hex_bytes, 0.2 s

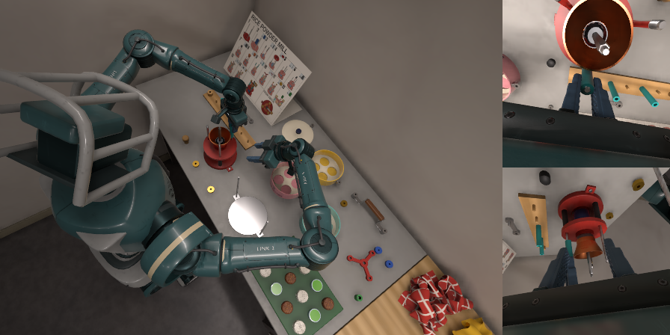R 87 833 458, -62 71 33, -46 0 -89, 52. L 7 849 573, 0 100 1, -54 -1 84, 16. Base. Camera 1020, 8 90 43, 100 -9 0

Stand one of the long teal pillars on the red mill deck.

80080080080080080086F8047FD8D3800800800FFF800800800
